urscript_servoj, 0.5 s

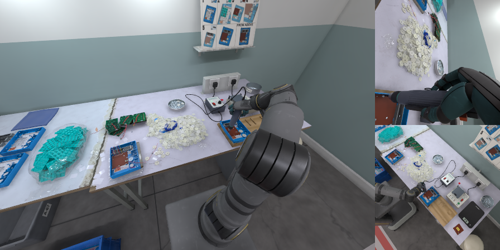R joints 75 0 23 102 48 69 -126, 399 -235 179, 38 -26 -89, 64 77 5, 31, tips 14 14 105, 20 58 106, 5 58 105. Torso joints 338. Base. Head -17 45. Camera 17 134 573, 68 -21 -71, -29 -96 0
servoj([1.3156, 0.0032, 0.3946, 1.7849, 0.8449, 1.2087, -2.1997])
rq_move(156)
set_thumb([0.014, 0.014, 0.105])
set_index([0.020, 0.058, 0.106])
set_middle([0.005, 0.058, 0.105])
set_torso([0.338])
set_base([0.000, 0.000, 0.0000])
set_head([-0.2984, 0.7867])

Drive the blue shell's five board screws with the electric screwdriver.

servoj([1.3154, 0.0022, 0.3934, 1.7917, 0.8477, 1.2046, -2.2055])
rq_move(203)
set_thumb([0.013, 0.030, 0.102])
set_index([0.018, 0.050, 0.103])
set_middle([0.005, 0.051, 0.103])
